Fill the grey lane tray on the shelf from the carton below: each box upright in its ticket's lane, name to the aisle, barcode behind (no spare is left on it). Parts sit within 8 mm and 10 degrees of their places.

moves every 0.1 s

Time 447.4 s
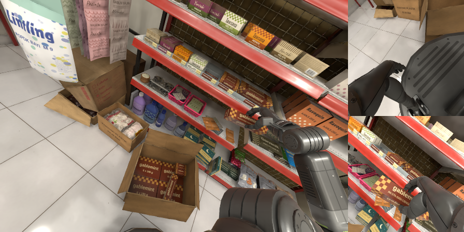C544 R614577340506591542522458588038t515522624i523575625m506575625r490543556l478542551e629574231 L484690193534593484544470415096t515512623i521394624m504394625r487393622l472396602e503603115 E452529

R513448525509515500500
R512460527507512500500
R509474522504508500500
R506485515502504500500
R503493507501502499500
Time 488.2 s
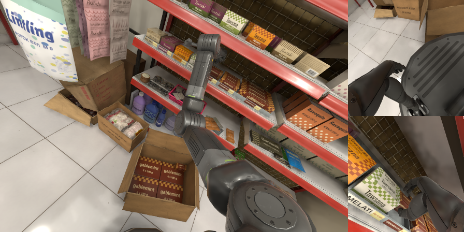C544 R574560412550582529538450578050t514514624i523578625m507579625r490541560l478540554e545587323 L484690192534593484544469415096t515512623i521394624m504394625r487393622l472396602e503603114 E452529

hold
R499497498t500501500r500500505
R496496492r500500502
R491495485
R486495476
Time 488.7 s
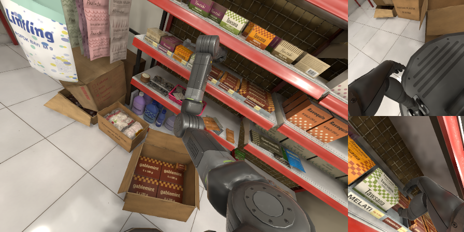C544 R572559409551580531537447576049t515515624i524579625m507579625r490540566l479539559e544590322 L484690192534593484544469415096t515512623i521394624m504394625r487393622l472396602e503603114 E452529

R484496471
R487498474
R491499482
R496498491
hold
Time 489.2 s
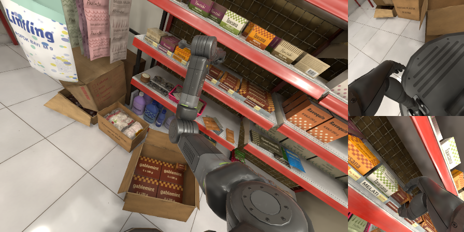C544 R566559399551580532537447576049t515515624i524579625m507579625r490540566l479539559e541594319 L484690192534593484544469415096t515512623i521394624m504394625r487393622l472396602e503603114 E452529

R500498499
hold
R500498498
R497498493
R493500487
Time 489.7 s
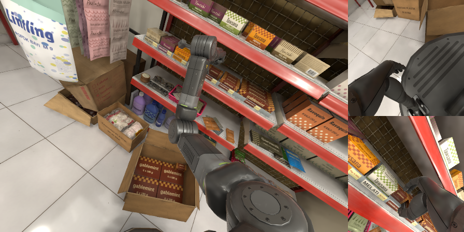C544 R566559398551580531537447576049t515515624i524579625m507579625r490540566l479539559e541595319 L484690192534593484544469415096t515512623i521394624m504394625r487393622l472396602e503603114 E452529

R488506476500499500500
R485514466499498499500e499524483
R484530460496496498500
R486543460494494497500
R490554462492493496500
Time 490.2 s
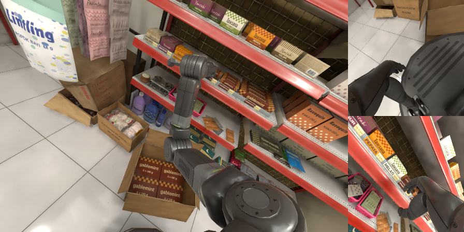C544 R559573381551580531529450581049t515515624i524579625m507579625r490540566l479539559e541609308 L484690193534593484544469415096t515512623i521394624m504394625r487393622l472396602e504603114 E452529

R495558465492492495500
R498561468491492495500
R501562469491492495500
R502562469492491496500e528529442
R505561470492491496500t500498500i500502500m499502500e544521444
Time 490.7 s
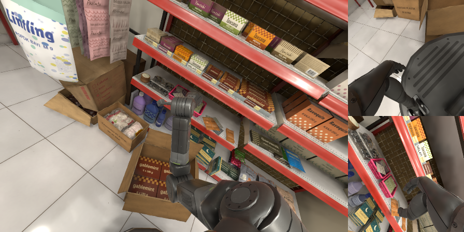C544 R558605364554580528512460591049t515515624i524579625m507579625r490540566l479539559e551628280 L484690193534593484544469415096t515512623i521394624m504394625r487393622l472396602e504603115 E452529

R506561470492492496500e553513447
R507560470493492496500e553505450
R507561469493492496500e549499449
R508559469492492496500e546492454
R510559469492493497500e539489457
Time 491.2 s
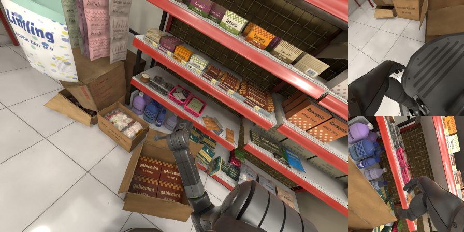C544 R562637349556579525496473596053t514513624i524581625m506581625r490540566l479539559e577630254 L484690193534593484544469415096t515512623i521394624m504394625r487393622l472396602e503603115 E452529

R512560469492493497500e533487460
R513561470492492497500e534484468
R514559472491492498500e532482477
R516560474490493498500e524485482
R516560476490493498500e516488486
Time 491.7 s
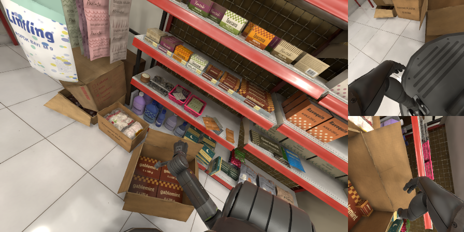C544 R570669334557580520482489598053t514513624i524581625m506581625r490540566l479539559e593622239 L484690193534593484544469415096t515512623i521394624m504394625r487393622l472396602e503603115 E452529

R519562480489492498500
R521562485487492499500t501498500i500502500m500502500
R522562492485492500500
R522560499485492500500
R518553505486492500500t500499500
